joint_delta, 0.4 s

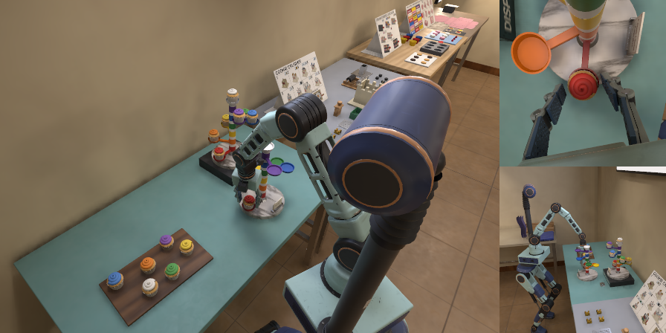R joints -23 34 -13 112 -6 30 67, 509 54 82, 13 -15 -98, -76 -65 0, 66. Torso joints 327. Base. Camera -244 498 996, 66 -39 -64, -48 -88 4

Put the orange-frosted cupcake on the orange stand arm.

R483472497502497528506500 B500500500
